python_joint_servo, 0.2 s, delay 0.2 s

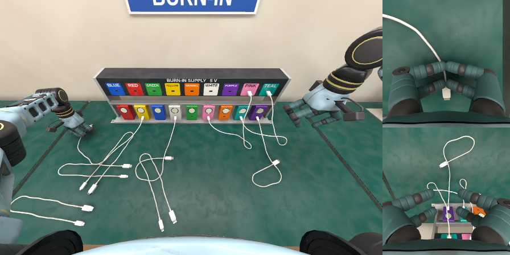R joints 118 78 -99 112 102 -105 -55, 403 -352 211, 0 0 -100, 0 100 0, 34, tips 19 -25 110, 19 25 110, -19 25 109, -19 -25 109. L joints 87 50 -115 35 108 -78 -126, 518 551 -5, -10 4 -99, 33 94 0, 0, tips 19 5 109, 19 -7 109, -19 -8 109, -19 7 109. Torso joints 625. Base. Head 0 50. Camera 130 0 521, 64 0 -77, 0 -100 0
right.servo_j([2.062, 1.365, -1.729, 1.961, 1.789, -1.828, -0.955])
right.gripper.move(0.034)
right.move_thumb(0.019, -0.025, 0.110)
right.move_index(0.019, 0.025, 0.110)
right.move_middle(-0.019, 0.025, 0.109)
right.move_ring(-0.019, -0.025, 0.109)
left.servo_j([1.523, 0.864, -2.012, 0.606, 1.885, -1.364, -2.200])
left.gripper.move(0.000)
left.move_thumb(0.019, 0.005, 0.109)
left.move_index(0.019, -0.007, 0.109)
left.move_middle(-0.019, -0.008, 0.109)
left.move_ring(-0.019, 0.007, 0.109)
torso.move(0.625)
base.move(0.000, 0.000, 0.000)
head.move(0.001, 0.874)

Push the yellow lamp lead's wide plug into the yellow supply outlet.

right.move_ring(-0.019, -0.026, 0.109)
left.servo_j([1.595, 0.879, -2.099, 0.650, 1.928, -1.370, -2.187])
left.move_thumb(0.019, 0.002, 0.107)
left.move_index(0.019, -0.002, 0.106)
left.move_middle(-0.019, -0.003, 0.106)
left.move_ring(-0.019, 0.003, 0.106)
head.move(0.000, 0.873)
